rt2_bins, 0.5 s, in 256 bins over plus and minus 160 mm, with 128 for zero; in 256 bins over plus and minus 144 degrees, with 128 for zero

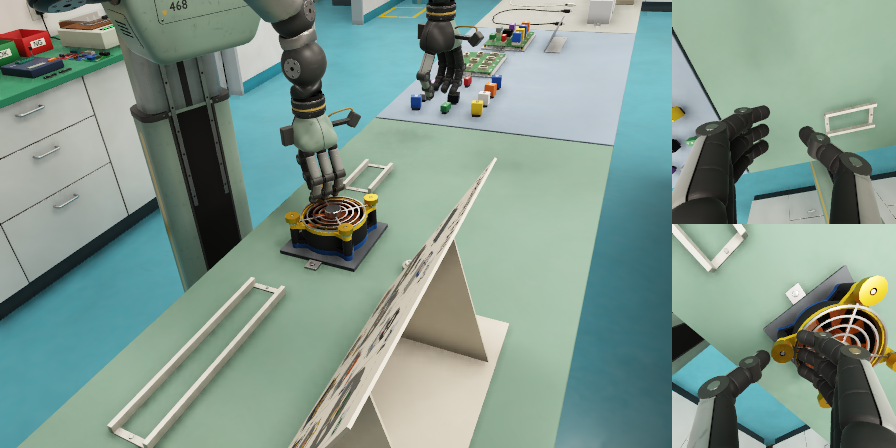R 405 29 78, 3 -1 -100, 99 -16 3, 31, tips 0 -25 145, 23 23 147, 0 24 147, -23 23 146. L 370 394 162, -1 -2 -100, 10 -99 2, 34, tips 0 27 145, 23 -25 147, 0 -25 147, -23 -25 146. Base. Camera 1149 -475 573, -68 49 -54, 62 78 -8

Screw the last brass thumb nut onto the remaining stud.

0 129 128 128 128 128 139 197 128 130 128 128 127 128 128 127 128 128 127 128 128 128 128 128 128 128 187 128 128 128 128 128 128 128 128 128 128 128 128 128 128 128
